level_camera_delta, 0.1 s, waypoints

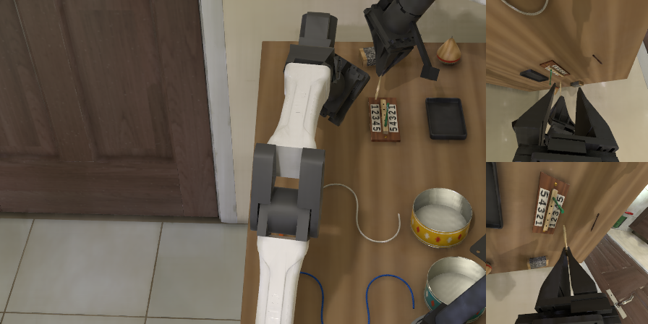R 227 985 1188, -41 89 19, -83 -27 -49, 4. L 118 978 1059, 37 75 56, -74 -13 66, 40. Camera 1098, -3 72 70, 100 4 0

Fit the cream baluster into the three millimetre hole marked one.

R511518512522491488496 L500500500500500499500
